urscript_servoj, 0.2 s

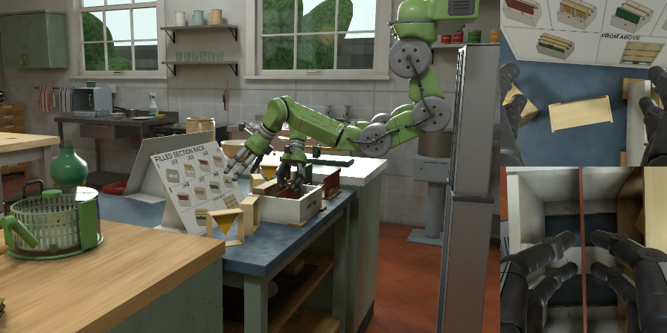R joints -3 -24 74 47 63 -110 50, 488 -60 110, 6 46 -88, 99 -15 -1, 14, tips 18 -15 147, 18 15 147, -18 15 147, -18 -15 147. L joints -4 -24 73 63 28 -92 116, 604 154 207, 57 -6 -82, -10 -99 0, 126, tips 18 71 147, 18 -71 146, -18 -71 147, -18 71 147. Torso joints 821. Base. Camera 81 1676 520, 30 -94 -18, -95 -31 0
servoj([-0.0543, -0.4230, 1.2941, 0.8161, 1.0998, -1.9275, 0.8649]) # right
rq_move(227) # right
set_thumb([0.018, -0.015, 0.147]) # right
set_index([0.018, 0.015, 0.147]) # right
set_middle([-0.018, 0.015, 0.147]) # right
set_ring([-0.018, -0.015, 0.147]) # right
servoj([-0.0772, -0.4159, 1.2794, 1.0960, 0.4924, -1.6094, 2.0255]) # left
rq_move(1) # left
set_thumb([0.018, 0.071, 0.147]) # left
set_index([0.018, -0.071, 0.146]) # left
set_middle([-0.018, -0.071, 0.147]) # left
set_ring([-0.018, 0.071, 0.147]) # left
set_torso([0.821])
set_base([0.000, 0.000, 0.0000])

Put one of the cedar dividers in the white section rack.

servoj([-0.0590, -0.4459, 1.3184, 0.8353, 1.0989, -1.9388, 0.8789]) # right
rq_move(202) # right
set_thumb([0.018, -0.023, 0.147]) # right
set_index([0.018, 0.023, 0.147]) # right
set_middle([-0.018, 0.023, 0.147]) # right
set_ring([-0.018, -0.024, 0.147]) # right
servoj([-0.0771, -0.4214, 1.2720, 1.0885, 0.4816, -1.5826, 2.0143]) # left
set_torso([0.829])
set_base([0.000, 0.000, 0.0002])
